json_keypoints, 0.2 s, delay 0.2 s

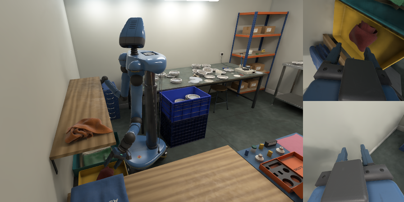R 467 -539 946, 75 -44 -50, -57 -81 -15, 44. L 417 690 813, 67 14 -73, -71 -15 -69, 73. Base. Camera 430 1545 1676, -31 -85 -44, -94 35 -2
{"right": {"points": [377.0, -486.8, 1005.7, 485.1, -513.7, 950.8, 448.7, -565.0, 941.2]}, "left": {"points": [336.5, 672.7, 900.4, 384.0, 682.5, 781.2, 450.1, 696.5, 844.8]}, "base": [0.0, 0.0, 0.000]}

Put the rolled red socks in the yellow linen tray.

{"left": {"points": [331.3, 666.8, 924.2, 376.8, 677.5, 804.4, 443.6, 692.6, 867.0]}, "base": [0.1, 0.1, 0.000]}
